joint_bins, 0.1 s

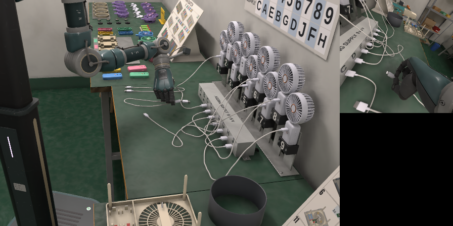R joints -8 4 38 95 -29 -105 132, 190 -479 838, 4 -25 -97, -98 -18 0, 0, tips 18 38 106, 20 52 108, 7 45 63, -10 43 56, -22 42 51. Torso joints 878. Base. Camera -937 -695 1470, 85 17 -51, 22 -97 4

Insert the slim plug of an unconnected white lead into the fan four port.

125 131 127 136 126 129 128 0 128 128 128 128 128 128 128 128 128 128 128 128 128 128 128 128 128 128 128
